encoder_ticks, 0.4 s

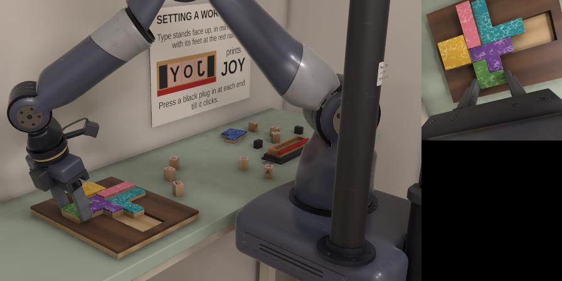R joints -50 54 72 -13 68 -37, 405 341 36, 2 -31 -95, -100 -7 0, 54. Torso joints 494. Camera -434 845 496, 66 -68 -32, -72 -70 1
1476,2660,2865,1895,2826,1623,54,494

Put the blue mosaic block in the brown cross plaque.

1476,2660,2863,1895,2828,1623,69,494
